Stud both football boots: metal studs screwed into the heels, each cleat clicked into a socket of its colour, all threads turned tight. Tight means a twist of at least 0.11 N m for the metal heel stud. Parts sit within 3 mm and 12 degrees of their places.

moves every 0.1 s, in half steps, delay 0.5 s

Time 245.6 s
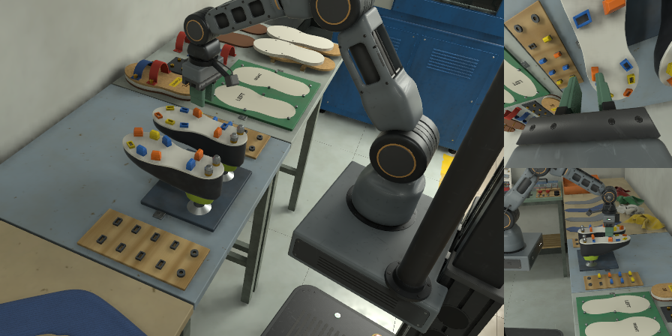C540 R486660504500600500450500414026e548575462

R535566524500410500500
R530576520500410500500
R522582515500414500500
R515586511500422502500
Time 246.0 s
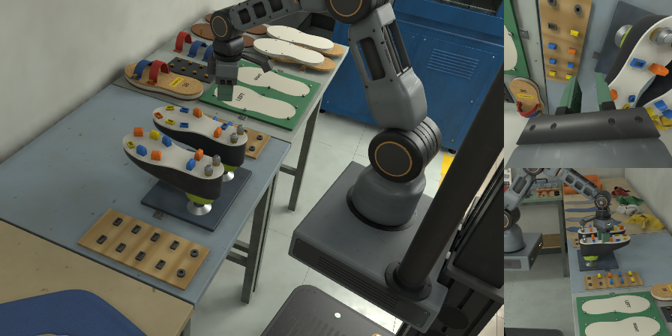C540 R498663512500600499504499400026e555572465

R510580506500440500500
R505558503500470500500
R502536500
R502518500
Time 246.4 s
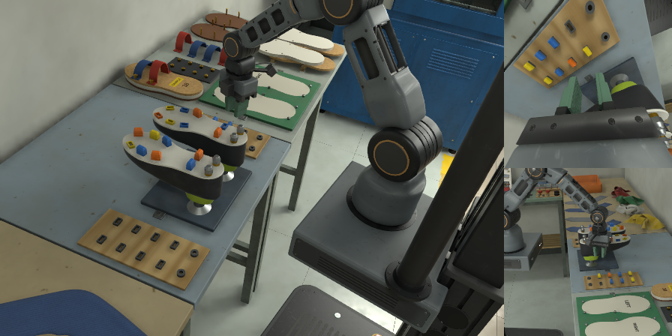C540 R507680518500600500572499431026e554576471

R500506500500500500500
hold
hold
hold
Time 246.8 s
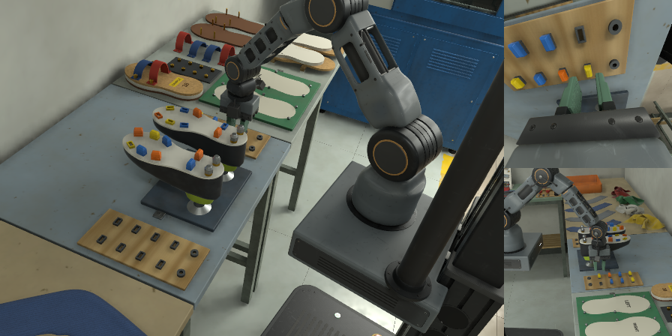C540 R509695520500600500592499461026e549584478

R500500500
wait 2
R502512500
R501524498
R500530500
R500528500
R500520500
